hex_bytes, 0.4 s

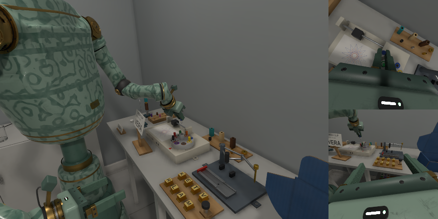R -174 369 412, 77 8 63, 63 -25 -74, 110. L 53 382 896, 42 79 45, 72 2 -69, 10. Base. Camera 543, -3 35 94, 100 8 0

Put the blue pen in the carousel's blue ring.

800800800800800800000693B3A82F6798149E3FF4800800800
